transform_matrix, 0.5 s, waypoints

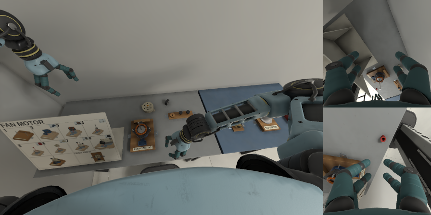R 229 -75 900, -10 36 -93, -97 -24 1, 27, tips 18 -22 131, 19 22 131, -19 22 131, -19 -22 131. L 519 369 1110, 0 0 -100, 85 -53 0, 78, tips 19 47 131, 19 -47 131, -19 -47 131, -19 48 131. Base. Head -8 57. Camera 123 -9 1452, 53 -7 -84, -14 -99 0
right matrix: 0.225 -0.970 -0.096 0.229 -0.901 -0.245 0.358 -0.075 -0.371 0.005 -0.929 0.900; gripper: 0.027; thumb: 0.018 -0.022 0.131; index: 0.019 0.022 0.131; middle: -0.019 0.022 0.131; ring: -0.019 -0.022 0.131
left matrix: 0.532 0.847 -0.001 0.519 0.847 -0.532 -0.003 0.369 -0.003 0.001 -1.000 1.110; gripper: 0.078; thumb: 0.019 0.047 0.131; index: 0.019 -0.047 0.131; middle: -0.019 -0.047 0.131; ring: -0.019 0.048 0.131
base: 0.000 0.000 0.000
head: -0.139 0.998

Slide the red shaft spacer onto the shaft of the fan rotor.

right matrix: 0.220 -0.970 -0.106 0.219 -0.879 -0.245 0.410 -0.109 -0.424 0.003 -0.906 0.857
left matrix: 0.532 0.847 0.000 0.519 0.847 -0.532 -0.002 0.369 -0.002 0.001 -1.000 1.110; gripper: 0.079; thumb: 0.019 0.048 0.131; index: 0.019 -0.048 0.131; middle: -0.019 -0.048 0.131; ring: -0.019 0.047 0.131
